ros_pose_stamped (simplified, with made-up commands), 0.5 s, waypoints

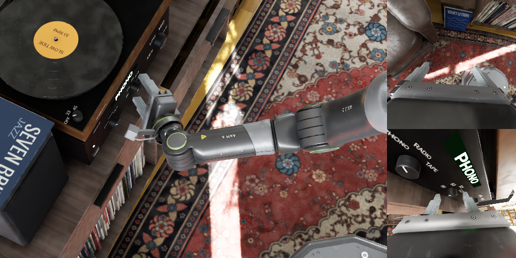R 485 -555 53, 27 -91 -32, -28 -39 88, 56. L 527 240 121, 24 -20 -95, -54 -84 5, 110. Camera 550 141 1358, -12 -40 -91, -98 17 5
right_pose: {position: {x: 0.4851, y: -0.5549, z: 0.0525}, orientation: {x: 0.811, y: -0.040, z: 0.197, w: 0.550}}
right_gripper: {position: 0.0556}
left_pose: {position: {x: 0.5269, y: 0.2404, z: 0.1211}, orientation: {x: 0.949, y: -0.274, z: 0.143, w: 0.066}}
left_gripper: {position: 0.1100}

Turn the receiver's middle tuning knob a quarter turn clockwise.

right_pose: {position: {x: 0.4889, y: -0.5570, z: 0.0528}, orientation: {x: 0.812, y: -0.041, z: 0.197, w: 0.548}}
left_pose: {position: {x: 0.5263, y: 0.2404, z: 0.1211}, orientation: {x: 0.949, y: -0.274, z: 0.144, w: 0.066}}
